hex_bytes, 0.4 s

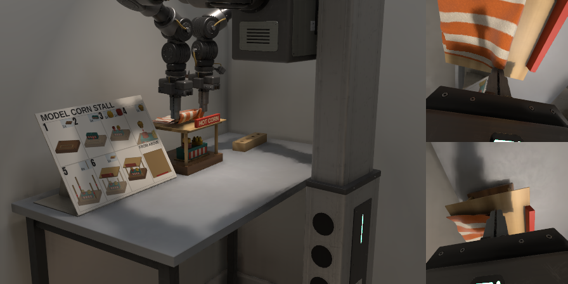R -36 322 1858, -3 100 2, 83 3 -56, 2. L -129 322 1719, -4 100 2, 84 4 -55, 2. Base. Camera 519, 0 23 97, 100 0 0

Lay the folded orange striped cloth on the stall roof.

8008B78827A47F6803F357FB8C088C7AE8027FDF64800800800
